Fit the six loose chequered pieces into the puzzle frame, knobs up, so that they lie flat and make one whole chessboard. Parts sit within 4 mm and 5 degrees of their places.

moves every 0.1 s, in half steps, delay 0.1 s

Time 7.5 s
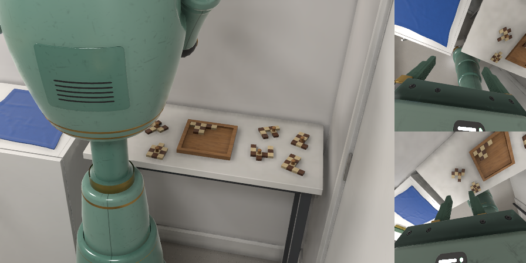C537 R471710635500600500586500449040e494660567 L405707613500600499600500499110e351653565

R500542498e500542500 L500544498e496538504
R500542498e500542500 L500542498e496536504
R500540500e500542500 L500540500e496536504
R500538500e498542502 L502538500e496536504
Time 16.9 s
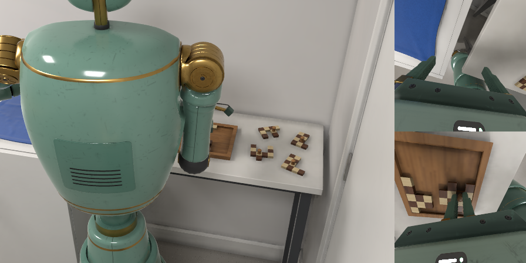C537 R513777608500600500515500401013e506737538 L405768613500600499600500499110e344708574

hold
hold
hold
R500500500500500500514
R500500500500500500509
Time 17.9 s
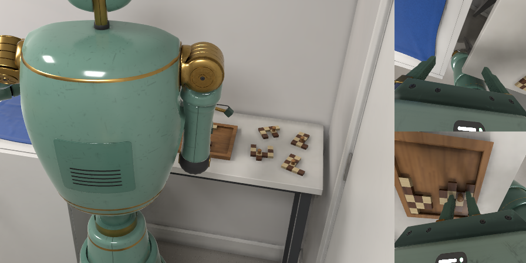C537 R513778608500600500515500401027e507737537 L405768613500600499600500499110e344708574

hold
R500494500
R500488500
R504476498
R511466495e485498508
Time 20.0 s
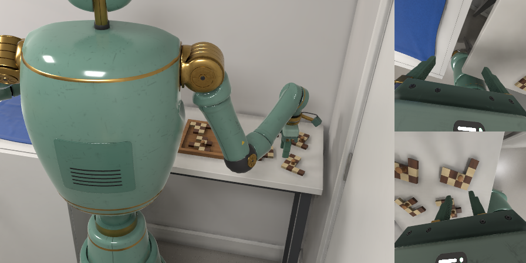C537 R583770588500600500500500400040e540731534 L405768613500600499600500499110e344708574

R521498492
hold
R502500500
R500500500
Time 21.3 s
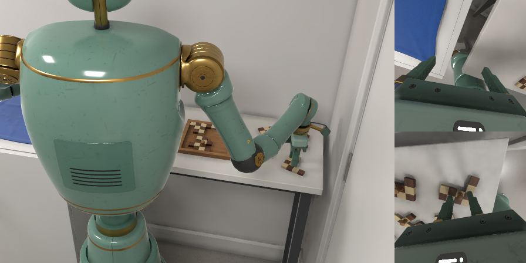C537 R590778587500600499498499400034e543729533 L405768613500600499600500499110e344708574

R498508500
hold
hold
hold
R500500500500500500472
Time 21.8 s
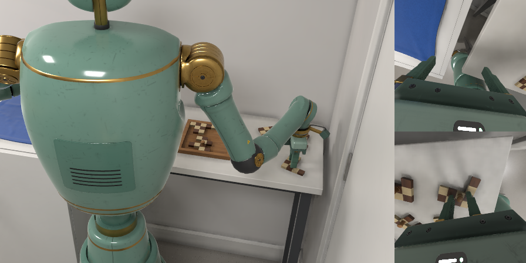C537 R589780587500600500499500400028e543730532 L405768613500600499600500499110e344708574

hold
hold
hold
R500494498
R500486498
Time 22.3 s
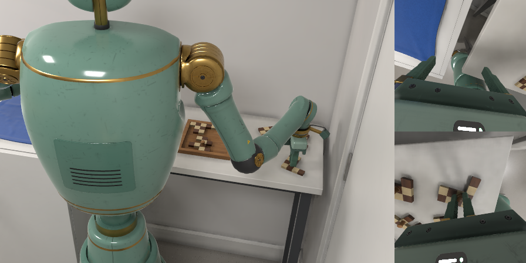C537 R589781587500600500499500400013e543730532 L405768613500600499600500499110e344708574

R500474500
R500462500
R500458500
R500464500
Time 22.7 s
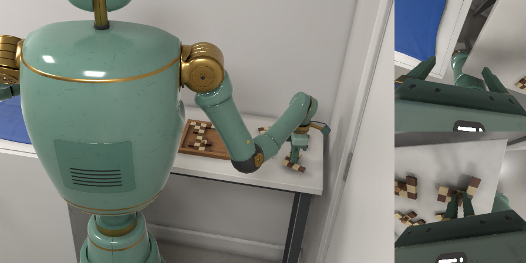C537 R589777587500600500499500400013e543730532 L405768613500600499600500499110e344708574

R500476500
hold
hold
R500498498
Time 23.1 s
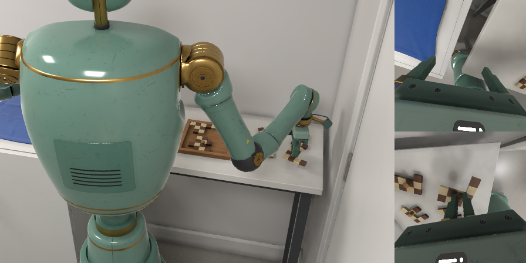C537 R589770587500600500499500400013e543729534 L405768613500600499600500499110e344708574

hold
hold
R491500505500498500500
R479500510
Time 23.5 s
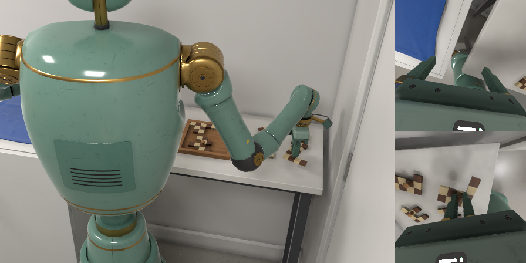C537 R590770587500600500499500400013e543729534 L405768613500600499600500499110e344708574

R461500520500494500500
R446500528500490500500
R427500538500488502500
R414498546500486502500
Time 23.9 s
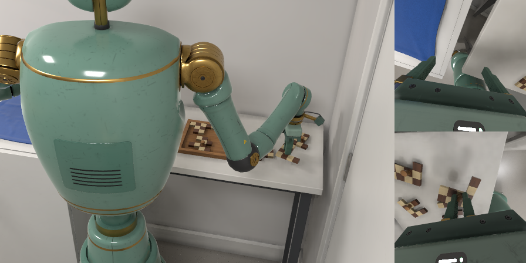C537 R582770591500600500503500400013e540731535 L405768613500600499600500499110e344708574

R406500549500484500500
R404500549500484500500
R404500549500484502500
R404500549500484502500
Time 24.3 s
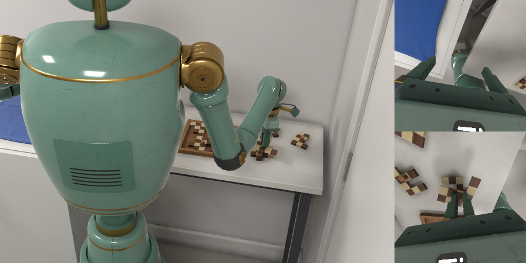C537 R563770601500600500514500401013e530734540 L405768613500600499600500499110e344708574

R403500551500484500500
R404500549500484500500e465502528
R408500548500484500500
R414500544500486502500
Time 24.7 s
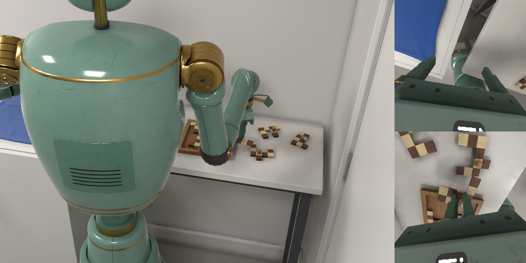C537 R543770612500600500525500403013e521735546 L405768613500600499600500499110e344708574

R429502536500488502500
R449508526502492500500
R468516516502494500500
R483522508
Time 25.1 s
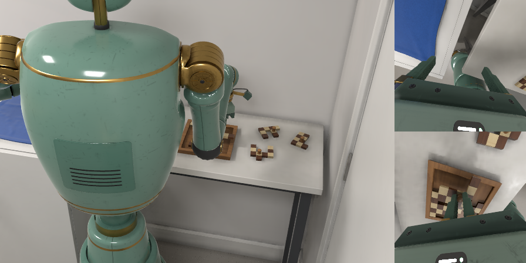C537 R528771620500600500534500406013e516734551 L405768613500600499600500499110e344708574

R494520503
R498514500
hold
hold
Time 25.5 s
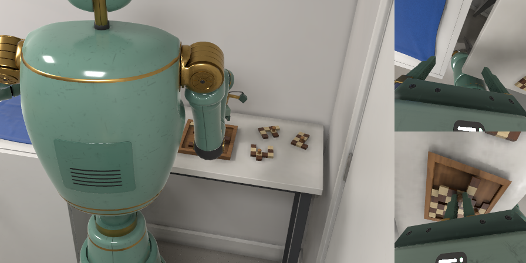C537 R525775621500600500535500406013e517734551 L405768613500600499600500499110e344708574

hold
R502502498
R502504498
R502506498
R500506498
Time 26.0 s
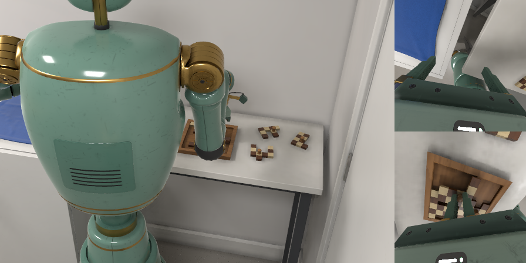C537 R525776621500600500535500406013e518734551 L405768613500600499600500499110e344708574

R500506498
R500506500
R500506500
R500506500
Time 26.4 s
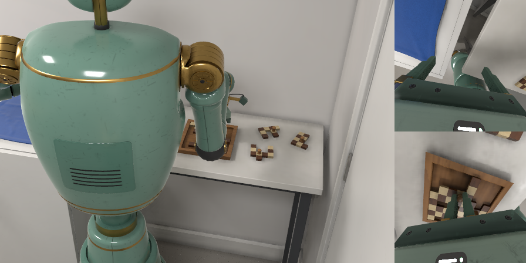C537 R526777621500600500535500406013e518734550 L405768613500600499600500499110e344708574

R500506500e513498495
R500506500e513498495
R502506498e506500497
R500500500
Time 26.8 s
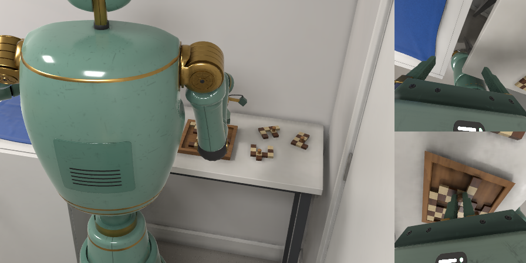C537 R525778621500600500535500406013e520734550 L405768613500600499600500499110e344708574

hold
hold
hold
hold
hold
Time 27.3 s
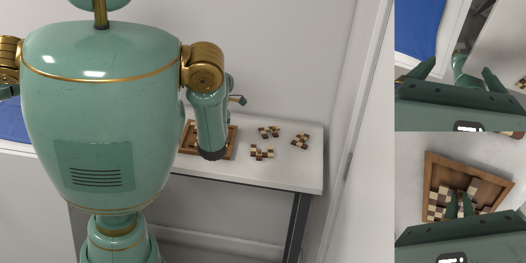C537 R525778621500600500535500406013e519734550 L405768613500600499600500499110e344708574

R502500498500500502500
R502500498501500508500
R502502498503500512500
R502504500503500510500
R502504500501500508500
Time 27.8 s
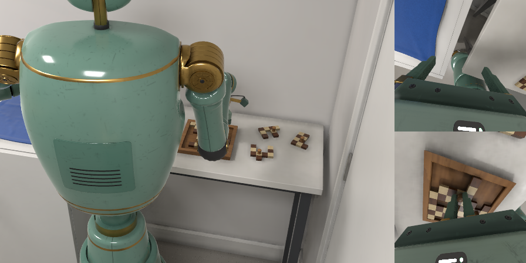C537 R525778621496600500535502406013e520734550 L405768613500600499600500499110e344708574

hold
hold
R500500500500500500514
R500500500500500500509
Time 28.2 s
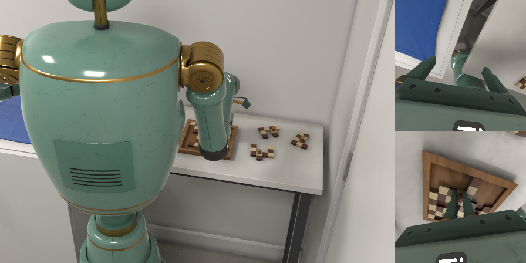C537 R525779621491600501535504406013e520734550 L405768613500600499600500499110e344708574

hold
hold
hold
hold
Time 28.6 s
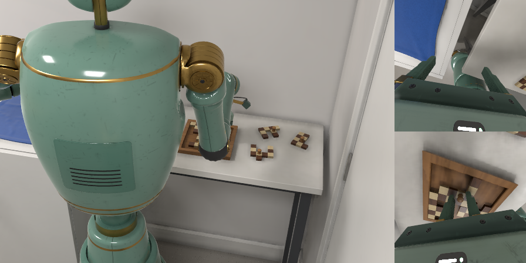C537 R525779621491600501535504406027e520734550 L405768613500600499600500499110e344708574

hold
R500494498
R502486498
R506474501500502500500
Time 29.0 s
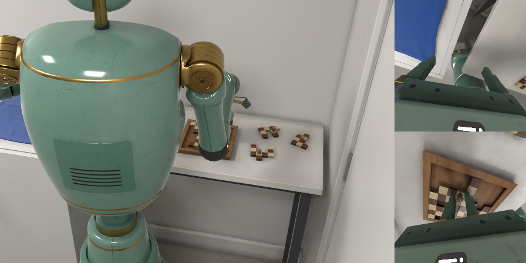C537 R525778621491600501535504406022e520734550 L405768613500600499600500499110e344708574

R514464504500506500500
R531466510498516500500
R553476514498526500518
R576488519496536498500
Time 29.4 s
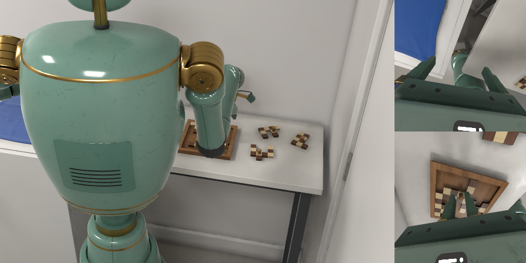C537 R530772622491600501527504404023e519733552 L405768613500600499600500499110e344708574

R594496523496546496500
R606498524496552496500
R608498525497552494500e556472535
R610498525497552494500
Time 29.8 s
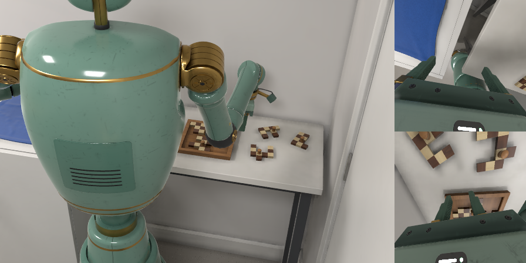C537 R550771627494600501494500400040e526730560 L405768613500600499600500499110e344708574

R608498525499552494500
R598498523499548494500
R582496520499540494500
R559496513501528494500
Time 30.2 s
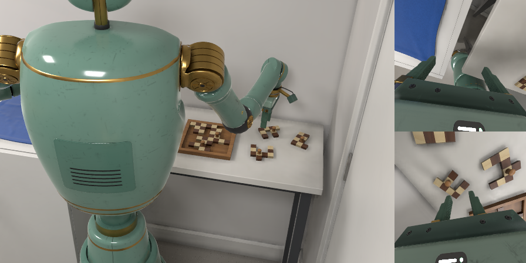C537 R571771632497600499459498409040e537722568 L405768613500600499600500499110e344708574

R538498506501518494500
R520500502
R508498501502502498500
hold
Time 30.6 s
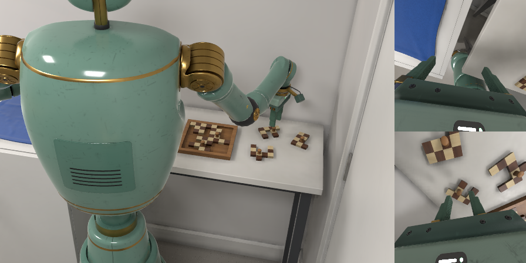C537 R578771633500600499449499414040e542717572 L405768613500600499600500499110e344708574

R498500500500500500500
hold
hold
R500506502
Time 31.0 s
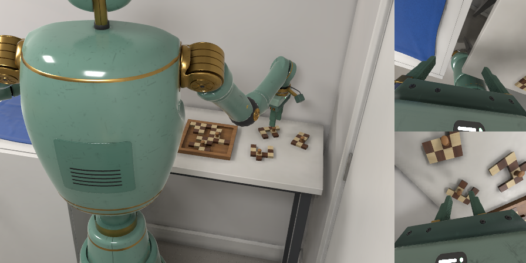C537 R578771634500600500449500414040e542717572 L405768613500600499600500499110e344708574

R500516502
R500526504
R500530504502500500494
R500528502
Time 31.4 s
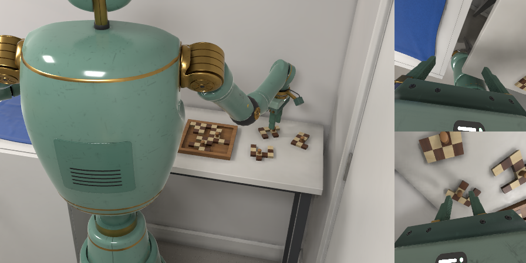C537 R578775634500600500450500414038e542717572 L405768613500600499600500499110e344708574

R502524498500502498494
R500518498
R500510500
R500504500
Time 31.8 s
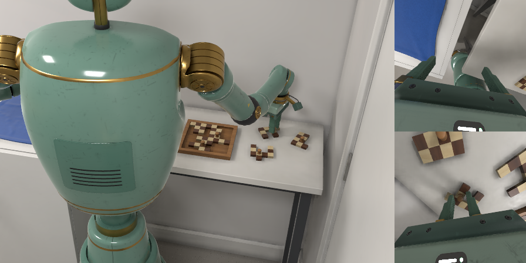C537 R578780634501600500449500414028e543717572 L405768613500600499600500499110e344708574

hold
hold
R500500498500500500472
hold
hold
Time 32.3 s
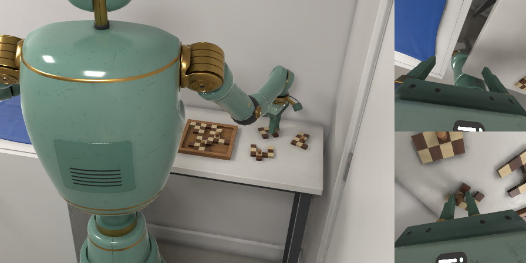C537 R578780634501600500449500414013e543716572 L405768613500600499600500499110e344708574

hold
R500498500
R500492500
R500482500
R498468500
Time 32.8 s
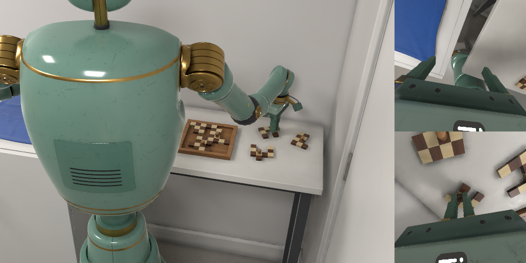C537 R578780634501600500449500414013e543717572 L405768613500600499600500499110e344708574

R498458500
R500460500
R500468498e502498500
R500482500
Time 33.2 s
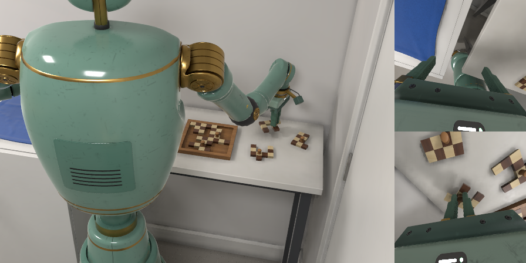C537 R578773634501600500449501414013e542717572 L405768613500600499600500499110e344708574

R500492500
hold
hold
R488500497500494500500
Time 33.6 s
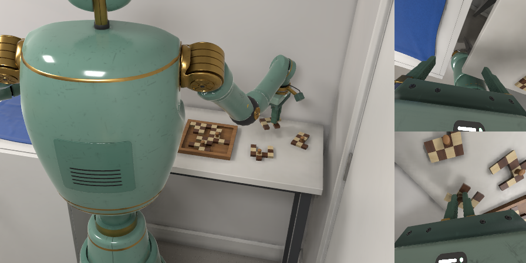C537 R578770634501600500449500414013e542717572 L405768613500600499600500499110e344708574

R477500493500488500500
R455500487500480500500
R436500482500474502500
R414500478500464502500
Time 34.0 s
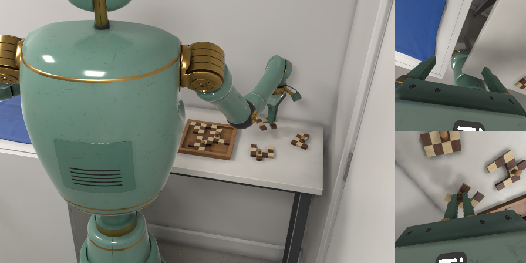C537 R573770633501600500456501410013e539720570 L405768613500600499600500499110e344708574

R400500474500456500500
R393502469498452500500e444538459
R391502469498452500500e448532460
R391502469498452502500e446526462
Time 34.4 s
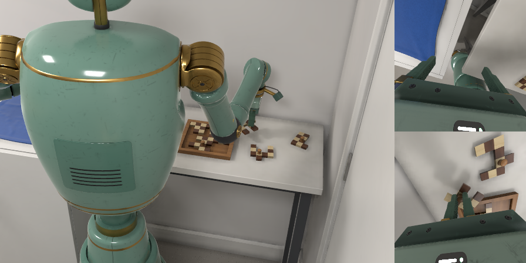C537 R554770628501600501484501401013e528728562 L405768613500600499600500499110e344708574

R391502469498452502500e446520464
R391502471498452502500e450518466
R391502471498454502500e452514466
R393502471498454500500e456512467
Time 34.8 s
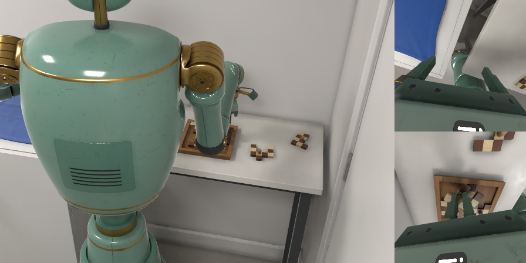C537 R531770622500600500519500402013e517733553 L405768613500600499600500499110e344708574

R399502472498456500500e463508470
R414504474500462502500
R432508480500470502500
R457516487498482502500
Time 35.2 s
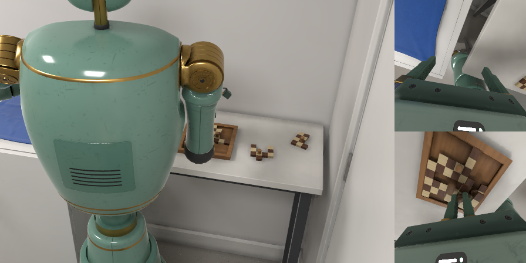C537 R510770616500600500548500412013e509735547 L405768613500600499600500499110e344708574

R479522493498490500500
R492522497
R498514498
R500506498
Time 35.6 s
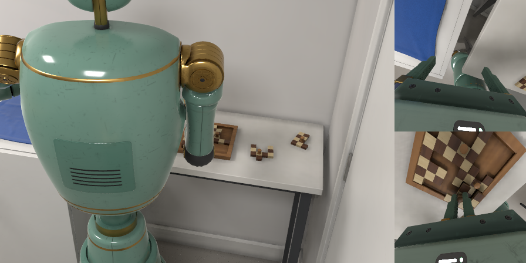C537 R504774614501600499556499417013e510736545 L405768613500600499600500499110e344708574

R500502500
hold
hold
hold
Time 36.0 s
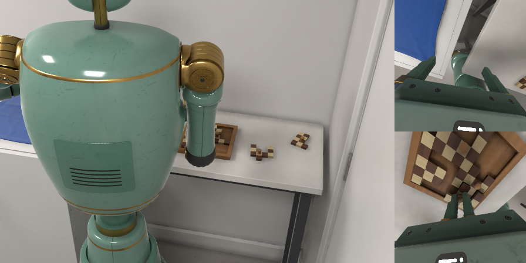C537 R504775614500600499556499417013e511736545 L405768613500600499600500499110e344708574

R502500500502500500500
R502502502502502500500
R502504502
R500504500
R500504500
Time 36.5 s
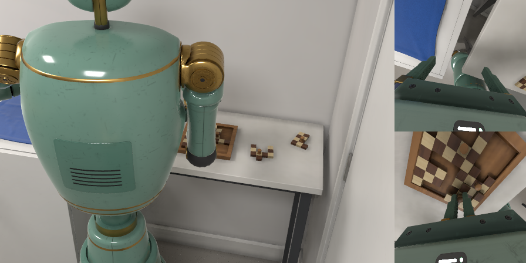C537 R504776615500600500555500416013e511736545 L405768613500600499600500499110e344708574

R500506498
R500506500
R500508498
R500506500
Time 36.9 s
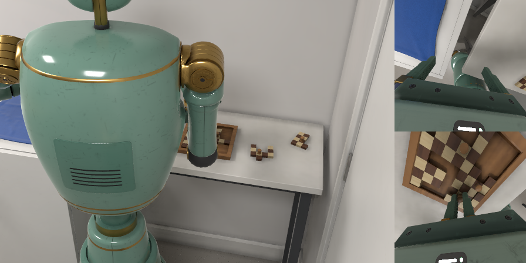C537 R504777615500600500555500416013e512736544 L405768613500600499600500499110e344708574

R500504498
hold
R500500500
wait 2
R500500500500500500514
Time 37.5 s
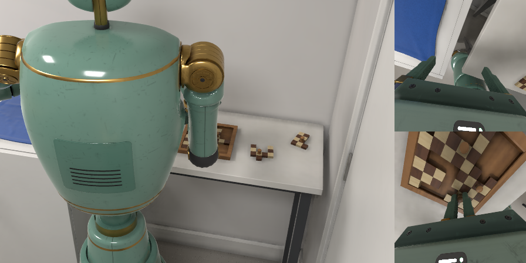C537 R504778615500600500555500417013e513736544 L405768613500600499600500499110e344708574

R500500500500500500509
hold
hold
R500496498
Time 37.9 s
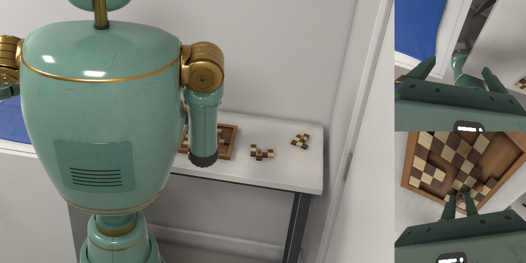C537 R504778615500600500555500417022e513736544 L405768613500600499600500499110e344708574

R500490498
R498480498e496500502
R494470497
R485468492
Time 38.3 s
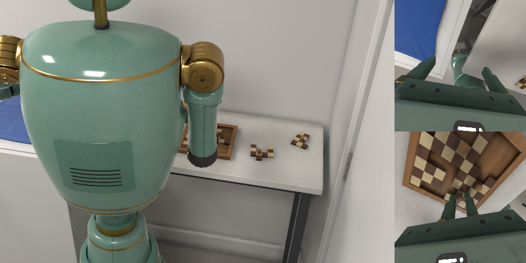C537 R504776615500600500555500416022e512736544 L405768613500600499600500499110e344708574

R469476486500502500500
R450486476500504500518
R433494466500504500500e471502474
R422500461498504500500e485502472
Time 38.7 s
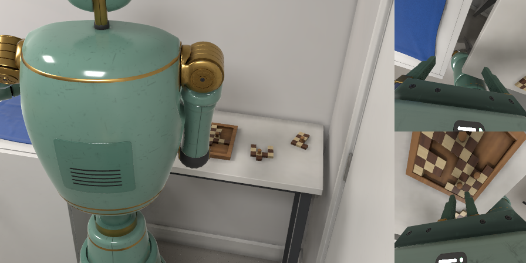C537 R498771612500600501554501416030e505736542 L405768613500600499600500499110e344708574

R416502458498506500500e497502477
R422502459e496502481
R434500464500504500500e501502488
R451500474e503500494
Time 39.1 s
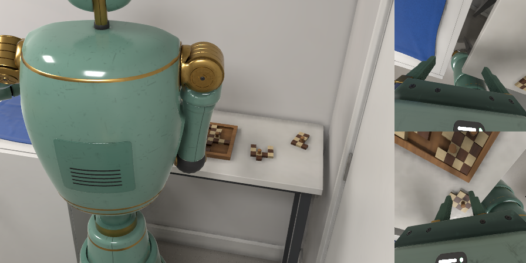C537 R481771604500600501551500414040e503736538 L405768613500600499600500499110e344708574

R468500484498502502500e498500498
R485502492e496500498
R494500497
hold
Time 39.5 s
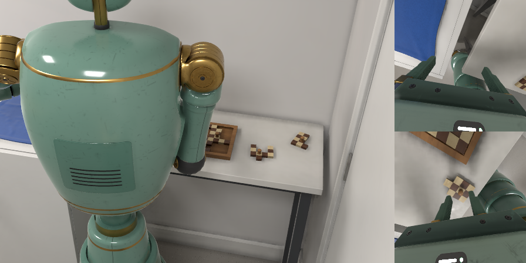C537 R474771600500600500549500413040e502736537 L405768613500600499600500499110e344708574

hold
R500506498
R500514498
R500522498
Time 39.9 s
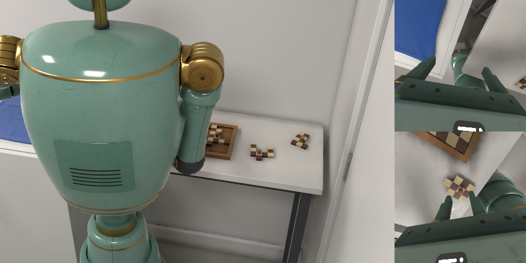C537 R473772600500600500549500413040e503736537 L405768613500600499600500499110e344708574

R500526498502500500494
R500526498
R502524498500500500492
R500516500
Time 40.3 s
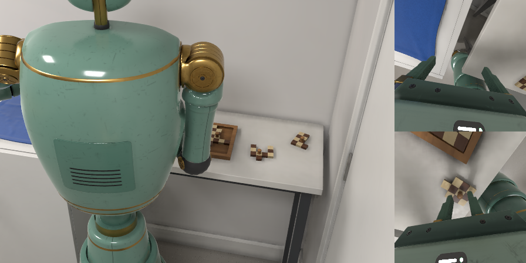C537 R473777599500600501549500413034e507737537 L405768613500600499600500499110e344708574

R500510500
hold
hold
hold
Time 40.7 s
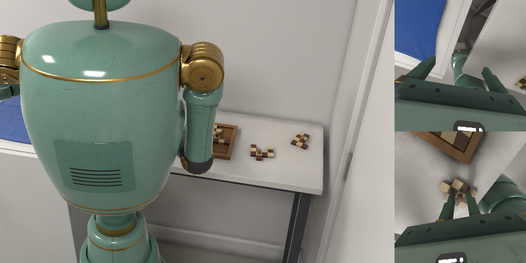C537 R473779599500600500549500413028e509737537 L405768613500600499600500499110e344708574

R500500498500500500472
hold
R500498500
hold
